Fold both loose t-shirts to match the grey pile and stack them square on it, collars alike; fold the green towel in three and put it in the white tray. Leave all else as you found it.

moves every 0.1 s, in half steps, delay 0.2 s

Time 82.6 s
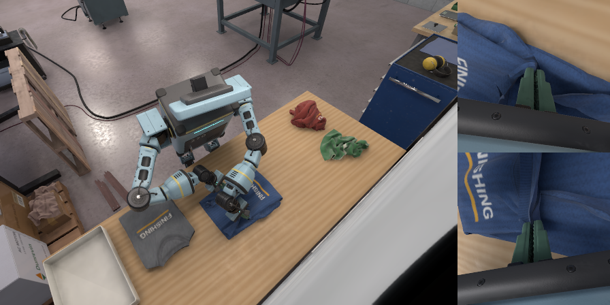C553 R493792408556583505441544432003e398734365 L518793366549587498435535432003e532725430

R523500518 L526500519500498500500 B502487497
R526500522500498500500 L530500521 B502486497
R528500522 L530500521 B502485497
R530500521 L531500523 B501484497
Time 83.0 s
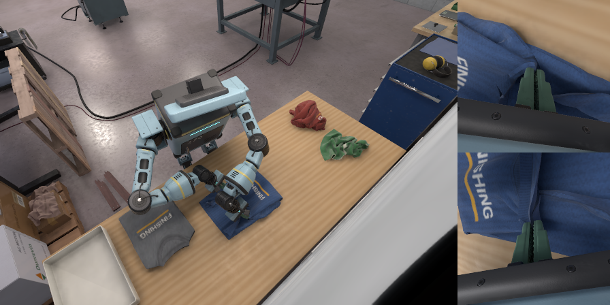C553 R493792408556583505441544433003e399736362 L518792366549587498435535432003e534724428

R528500522 L531500523500498500500 B501484497
R528500522500498500500 L531500523 B502484497
R531500523 L531500523e534488516 B502484496
R531500523 L534500524502498499500 B502483496
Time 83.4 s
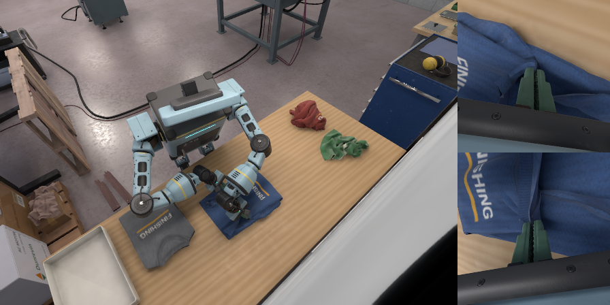C553 R493793408556583505441544433003e402738359 L518793366549587498435535432003e537723426

R528500522502498499500 L532500525 B502484497
R527500521 L529500524 B502484497
R528500522500498500500 L530500521500498500500 B501485497
R527500521e536498508 L530500521 B501485497
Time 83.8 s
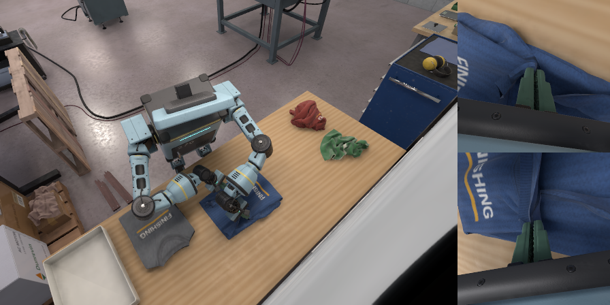C553 R493793408555583505441544433003e403739357 L518793366549587498435535432003e538722424

R524498520 L524500520 B502486497
R522498517 L523500518 B502487497
R520500513500498500500 L521500515 B501489498
R519500514 L521500515500498500500 B501491498
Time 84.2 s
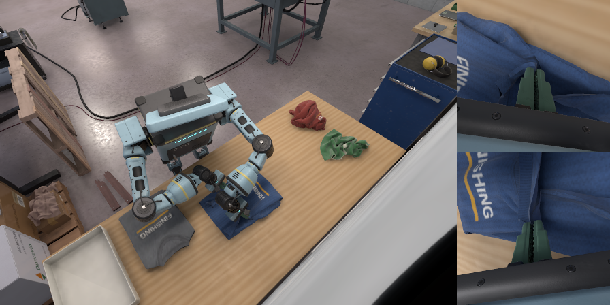C553 R493792408555583505441544433003e404739355 L518792366549587498435535432003e538721424

R516500514 L517500513 B501492498
R514500510 L514500510 B501493499
R509500506 L510500508 B501494499
R506500506 L508500505 B500496499
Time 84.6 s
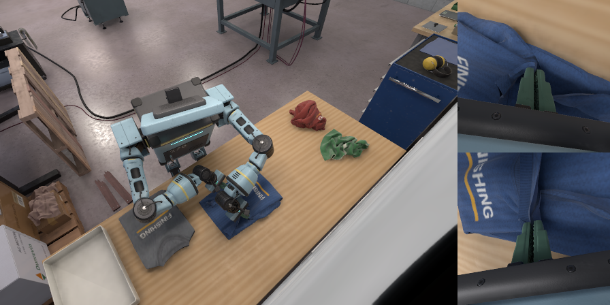C553 R493792408555583505441544432003e405740355 L518792366549587498435535432003e539721423

hold
hold
L501500502
hold
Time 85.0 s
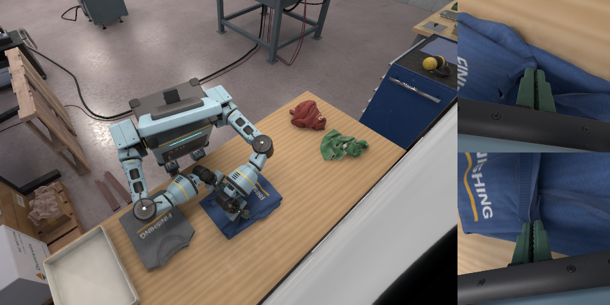C553 R493793408555583505440544433003e405740354 L518793366549587498435535432003e539721423

hold
R492482491498500501500 L492480491
R484462482498502504500 L487462482498500501500
R480454480498502504500 L483454477498502504500
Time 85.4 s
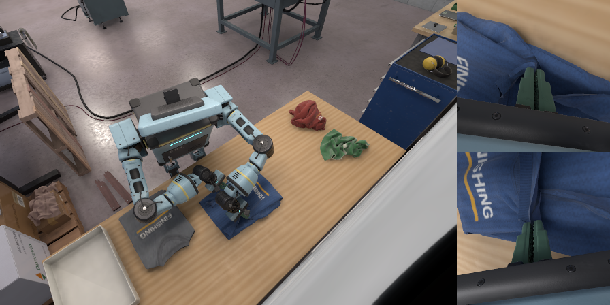C553 R493793408555583505440544433003e405740354 L518793366549587498435535432003e539721423

R480456480496502505500 L482458478
R482456478496502505500 L483456480498502501500
R479462478498502504500 L482460478498500501500
R477488479501500502500 L479486478
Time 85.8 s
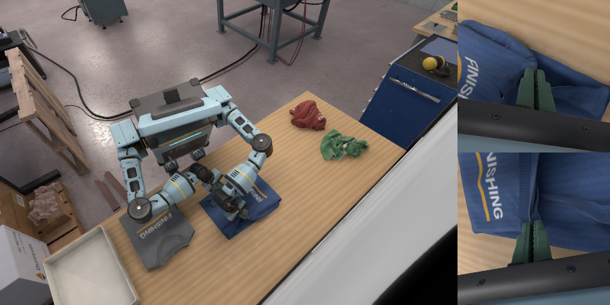C553 R489784404553585502438541433003e402733352 L515784362548588497434534433003e537717422

R473516477 L473516477503500501500
R471532476503500501500 L471532476e461516475
R471532476504498500500 L470532474503500501500
R471532476 L471532476503500501500
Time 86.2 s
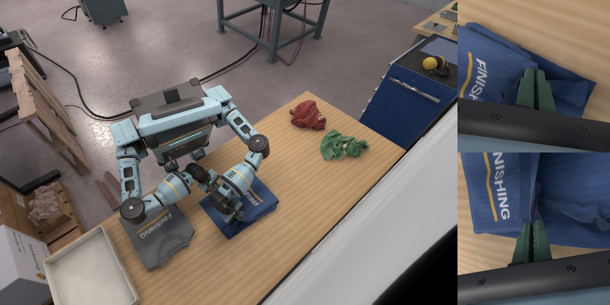C553 R484781399552586501437539433003e396730350 L510781358547588497434533433003e532716418

R471532476503500501500 L472534478
R472532478503500501500 L472532478502500499500
R472530478504500500500 L472528478503500498500
R481518486 L481518486
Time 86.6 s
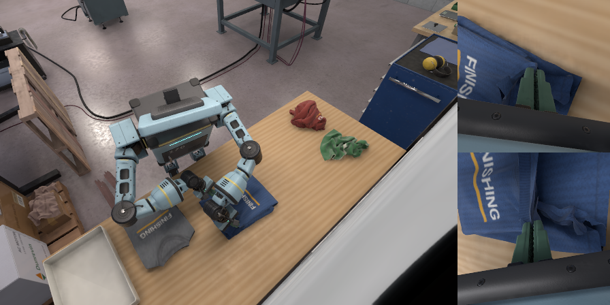C553 R478788394552586504438541433003e386734348 L504788353547588499434534433003e523721414

L494506494500500500500
hold
hold
hold
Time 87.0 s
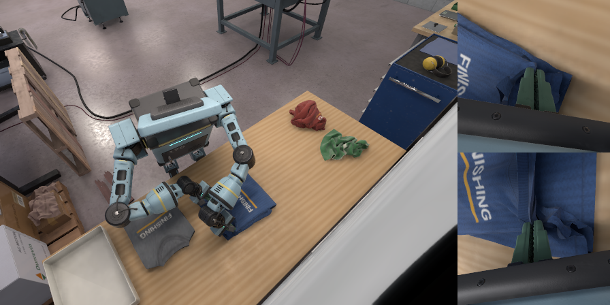C553 R474792391552585506438542434003e380736348 L500792349548588501435536434003e516724411

hold
hold
R503500501 L501500502
R504500502 L504500502 B500498500
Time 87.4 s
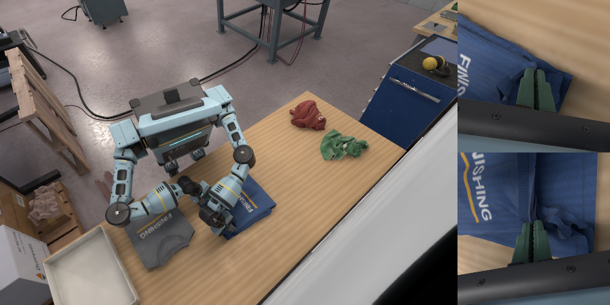C553 R474792391552585505438542434003e380736348 L500792350547588501434536434003e516724411

R506500506 L508500505 B501496500
R507500507 L509500506 B501494500
R513500509 L511500510 B501492500
R515500512 L515500512 B502491500
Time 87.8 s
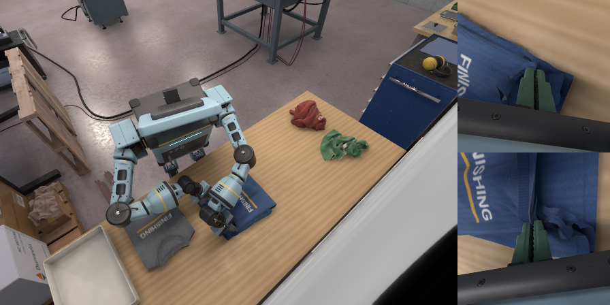C553 R474792391552585505438542434003e381736348 L500792350547588501434536434003e517724411

R516500514 L516500514 B502490500
R519500514 L519500514 B502488500
R521500518 L521500518e526490512 B503486500
R522500519e534498505 L522500519 B503485500
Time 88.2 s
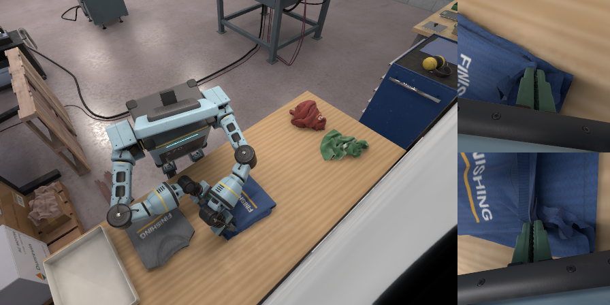C553 R474792391552585505438542434003e382737346 L500792350547588501434536434003e518724410

R522502519 L523500518 B503485500
R523500521 L526500519 B503485500
R526500522 L524500520 B503484500
R524498520 L524500520 B503484500
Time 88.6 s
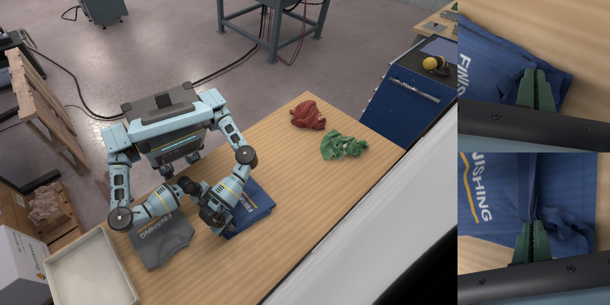C553 R474792391552585505438542434003e384737343 L500792350547588501434536434003e519722409

R524498520 L524500520 B503484500
R524500520 L524500520 B503485500
R524502520 L524500520 B503485501
R522500519 L523500518 B502485501
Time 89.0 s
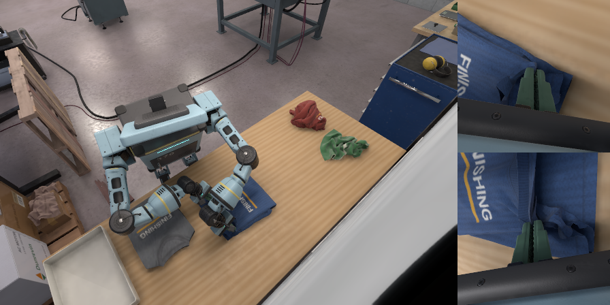C553 R474792391552585505438542434003e385738341 L500792350547588501434536434003e519722408

R520500516 L520500516 B502486500
R518500517 L517500515e519490514 B502488500
R517500515 L517500515 B502489500
R516500514 L517500513 B502491500
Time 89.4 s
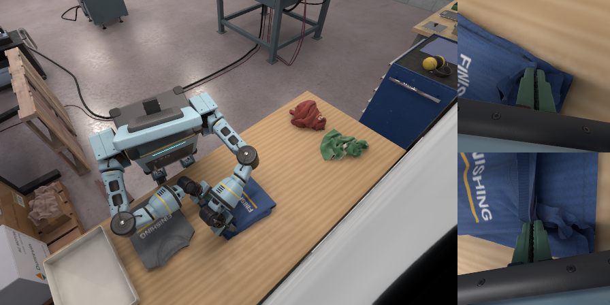C553 R474792391552585505438542434003e387739339 L500792350547588501434536434003e520721408

R512498511 L514500510 B502492500
R510500508 L510500508 B501493500
R508500505 L506500506 B501495500
L502500503
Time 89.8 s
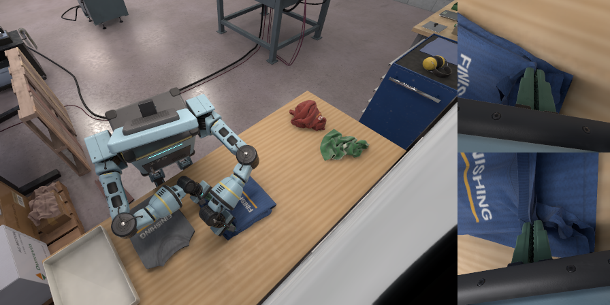C553 R474792391552585505438542434003e387740338 L500792350547588501434536434003e519720407

hold
R501500502
hold
hold
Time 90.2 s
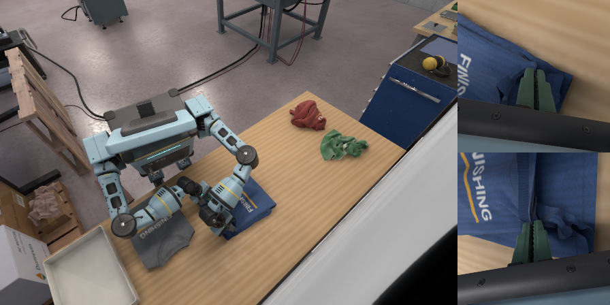C553 R474792391552585505438542434003e387740338 L500792350547588501435536434003e519720407

hold
hold
R494496494507498496500 L496496498508498495500
R488494489514496491500 L491494494516496492500
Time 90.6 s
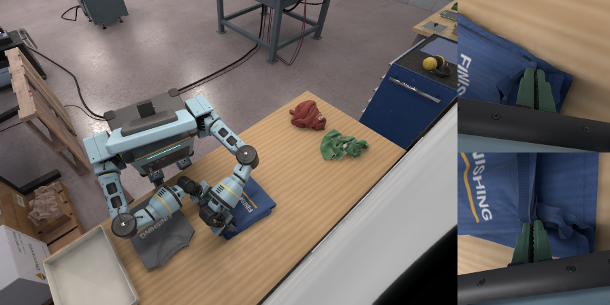C553 R474792391552585505438542434003e388740338 L500792350547588501435536434003e519720407

R483494485517494489500 L489494490520494490500
R484492486517494489500 L490492492521494489500
R486492490515494490500 L491492494520494490500
R486494490515494490500 L491492494520494490500
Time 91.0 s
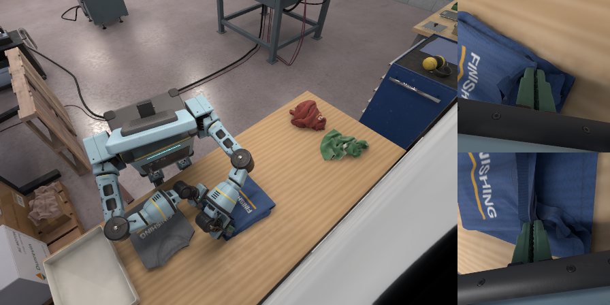C553 R471791389557581515443552436003e380741335 L499791348552584513439547436003e513720403

R485498488517496489500 L490498492519496488500
R485502488517496489500 L490504492519496488500
R485506488517496489500 L492508491520496487500
R488506489517496489500 L493508493519498485500
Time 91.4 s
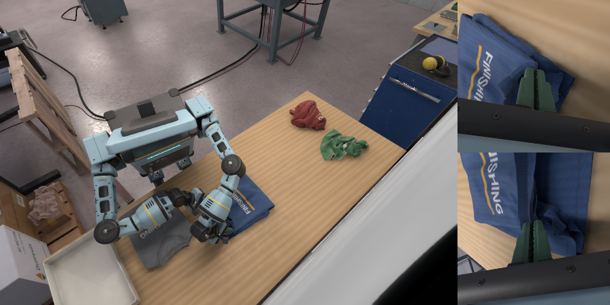C553 R468790386562574526449563441003e370743333 L497790347558577526446561442003e503722397

R486506490517496489500 L491506494518498487500
R486506490516496492500 L491506494516496488500
R493502493510498494500 L494504494509498492500
R499500498503498498500 L496502498
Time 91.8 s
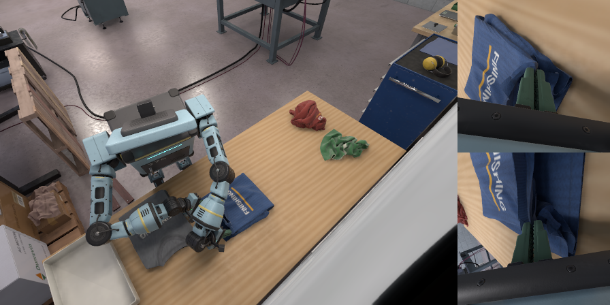C553 R465791384566566536456573448003e361746333 L495791345564566538454573450003e490728392

R499500503
L501500502500500500500
L500500500
hold
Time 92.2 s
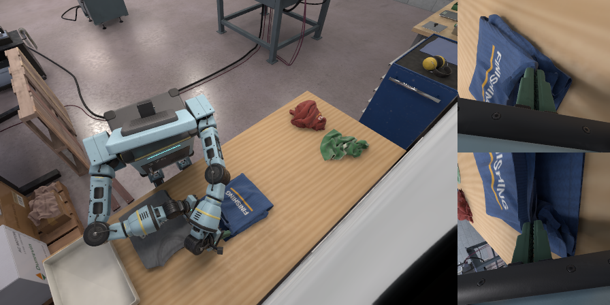C553 R465791384567563539458575449003e358746332 L494792345566564540456576451003e484730391

hold
R498498497500500500537 L496498498500500500537
R493496493 L491496494
R485490488502502499500 L485492488
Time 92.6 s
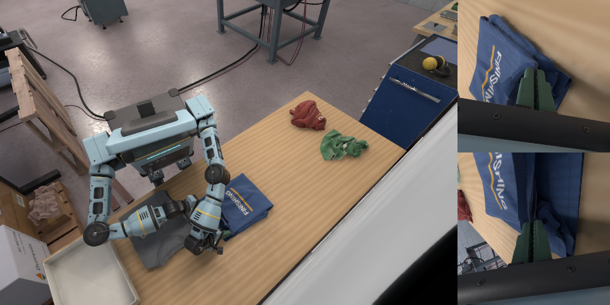C553 R465791384567564539458575449005e358746333 L494791345566564540456576452006e484730391

R480486484500502500500 L480486484501500502500
R475480483494502506500 L477478482497502507500
R472474482490502511500 L474472481490502511500
R472470482490502514500e491454486 L474470481487502513500
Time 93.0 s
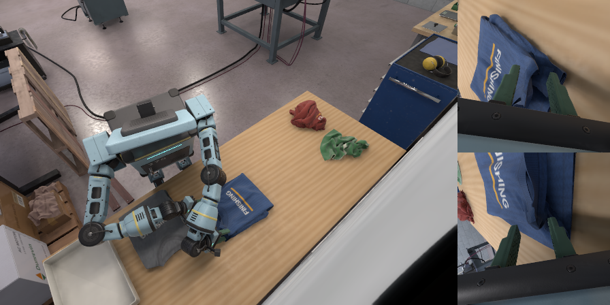C553 R461789381567564538457575450040e354744332 L491789342565564540455575452040e480730390

R476470484489502516500 L476472484488502515500
R488472500488502522500 L488474500488502522500e554458511
R501474521487502527500 L503474517488502529500e589448524
R509476530483502530500 L514474529487500532500e596442532
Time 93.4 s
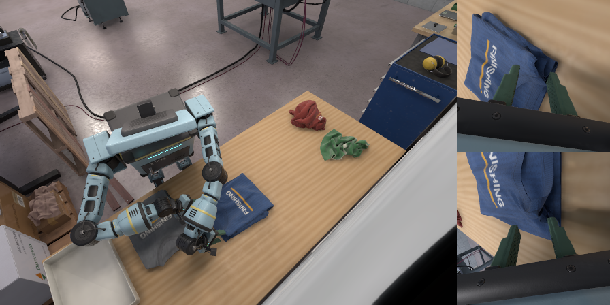C553 R456782378560574531448566445040e352735329 L485783339558574533447566447040e482725389

R510478531484504531500 L512476530487500532500
R508474528486504530500 L511472529487500532500
R507474529486502530500 L509474530488500534500
R507474529484502531500 L511474529488500534500
